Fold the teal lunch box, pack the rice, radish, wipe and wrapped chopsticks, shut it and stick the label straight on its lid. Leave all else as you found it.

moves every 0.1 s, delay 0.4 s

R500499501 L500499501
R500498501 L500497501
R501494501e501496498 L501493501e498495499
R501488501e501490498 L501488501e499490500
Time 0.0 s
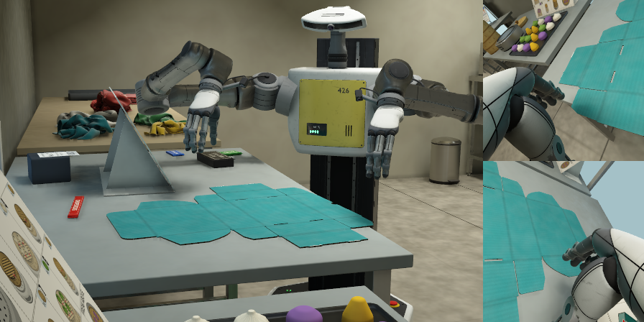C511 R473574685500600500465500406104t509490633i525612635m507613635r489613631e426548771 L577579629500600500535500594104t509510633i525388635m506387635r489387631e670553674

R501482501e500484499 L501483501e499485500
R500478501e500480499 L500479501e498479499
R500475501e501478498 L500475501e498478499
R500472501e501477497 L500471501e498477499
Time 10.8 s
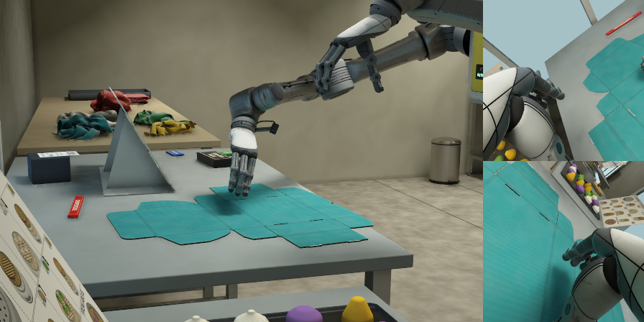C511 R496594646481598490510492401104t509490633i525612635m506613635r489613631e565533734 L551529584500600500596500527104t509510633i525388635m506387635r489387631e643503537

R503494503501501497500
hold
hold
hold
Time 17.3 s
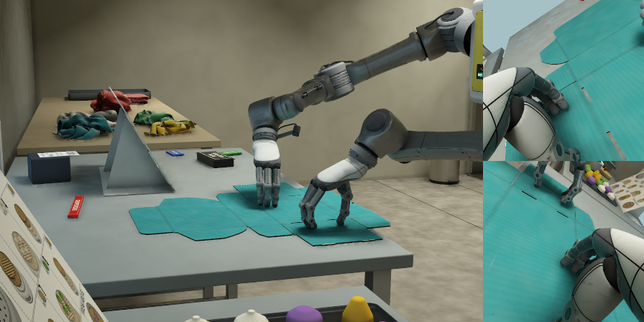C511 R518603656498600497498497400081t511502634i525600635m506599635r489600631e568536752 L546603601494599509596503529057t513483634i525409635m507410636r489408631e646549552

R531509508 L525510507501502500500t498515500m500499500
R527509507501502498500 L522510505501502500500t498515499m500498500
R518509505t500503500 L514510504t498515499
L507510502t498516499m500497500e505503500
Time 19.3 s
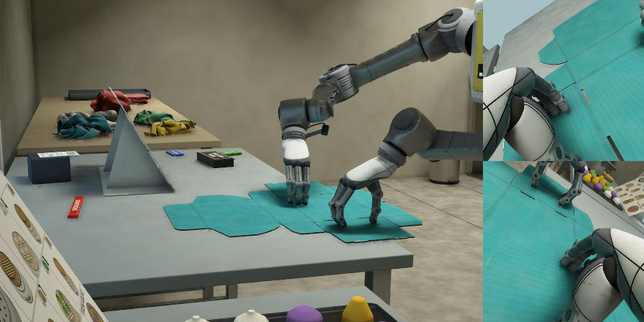C511 R534603660499600496496496400080t511502634i525600635m508598635r489600631e573539763 L560603605496599510596501527062t512491634i525414635m507411634r489408631e654550549

L514488512498500508500t500502500i500496500r500498500
R500514503 L526488520496501512500i500497500m500498500
L534492527494502515500m500499500e525521507
Rm497505501 L537494531493503517500e527525510
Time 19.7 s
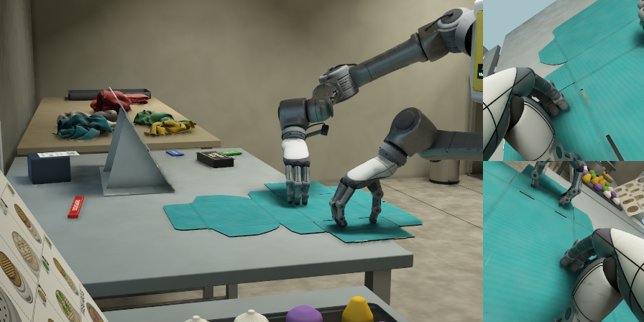C511 R534603660499600496496496400081t511502634i525600635m507599635r489600631e573539764 L561602606494599509596504527062t512488634i525410636m506409635r489408631e655551549

L538495532493503517500e529528514
L539495532494503517500e530527517
L539496532494503517500e530525518
L537498531494503517500r500501500e528523519
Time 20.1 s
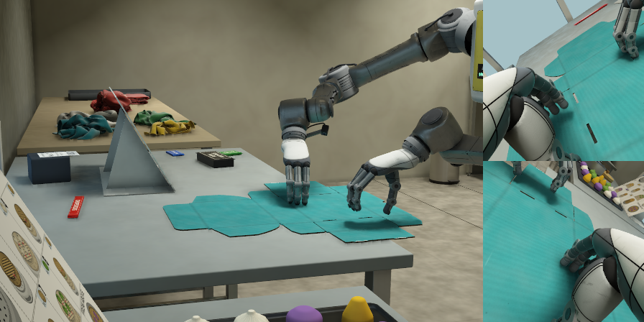C511 R534603660499600496496496400081t511502634i525600635m506599635r489600631e572539763 L574597616472596501594527523067t512491634i525407636m506407635r489406631e666560551

Rm498504502 L533505530494502517500e526521520
L526513528495502516500e521519520
L514525523496502513500e513515518
Rm499504502 L500533516498501511500e503512516
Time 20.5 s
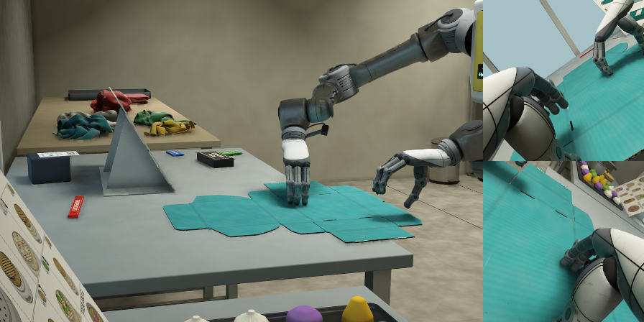C511 R534603660499600497496497400081t511502634i525600635m506600635r489600631e572539763 L590594629448585494584552515067t512491634i525407635m506407635r489406631e679571559

Rm499504502 L486528506e492506510
L477517498500500502500e486501503
L476507495
L481498495
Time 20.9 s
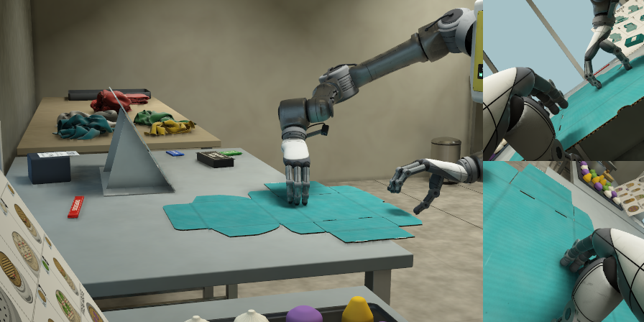C511 R534603660499600496496496400081t511502634i525600635m506600635r489600631e572539763 L596603638431572489571570510067t512491634i525407635m506407635r489407631e684578567

L489484497
L495471499501501498500e493495493
Re500501498 L493466498501500495500e489494493
L487466497501500492500t500499500e484494496
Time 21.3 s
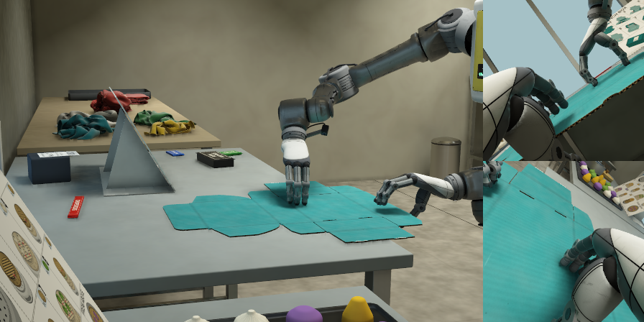C511 R534603660499600496496496400081t511502634i525600635m506600635r489600631e572539763 L586607637430570489569571510067t512491634i525407635m506407635r489407631e679578568

Rm499504502 L480469496501500489500t501496500e477493498
Rt500503500m500504502 L473473494502500487500t501493501e469491498
L468479493502500487500t501492501e464488498
Rm501503502 L464487493501500487500t502490501e463486499
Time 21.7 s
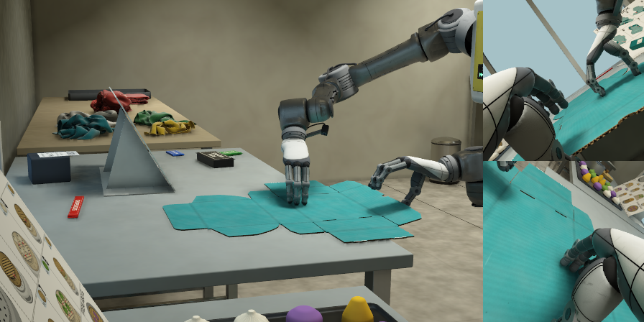C511 R534603660499600496496496400081t511502634i525600635m506600635r489600631e572538763 L583594636435575491575566511072t511496633i525407635m506407635r489407631e674576566

Rt500501500 L463495492501499488500t502488501e466486500
L463502492502499490500t502486500e471487501
Rm502501502 L466510492502500492500t502486500e478490501
L471515493501500495500t502487500e485494502
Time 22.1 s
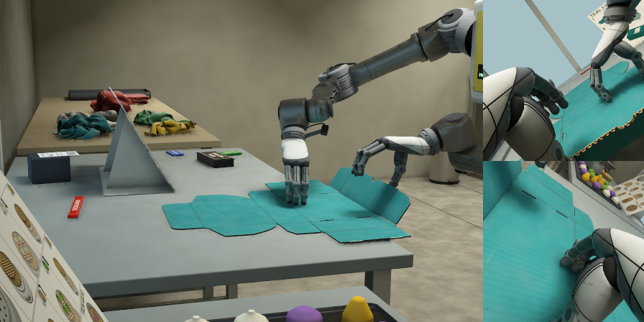C511 R534603660499600496495496400081t511504634i525600635m505602635r489600631e572538764 L571586633451587493586550512074t511498634i525407635m506407635r489407631e660571564

L479514495t502488500e491498503
Rt500500501m502501502 L488509497500499500500
Rm502500501 L501500499500500499500
L511493500500500498500
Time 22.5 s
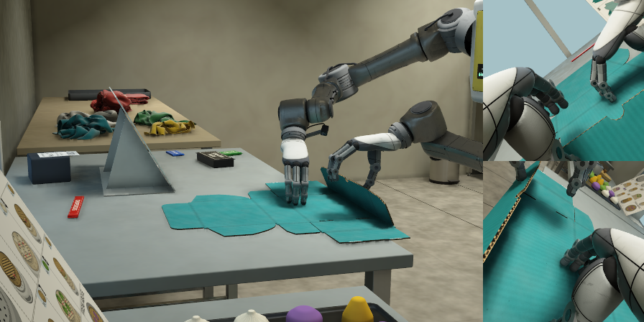C511 R533603660499600496495495400081t511503633i525600635m505601636r489600631e572538764 L557590630463593495592537513067t512491634i525407635m506407635r489407631e650566565

L525488499501500496500
Rm503499501 L537488497501500495500t501496500e515498489
Rt500499500 L541495493500500495500t500499500e520498487
L536501492500499496500t500502500e522500488
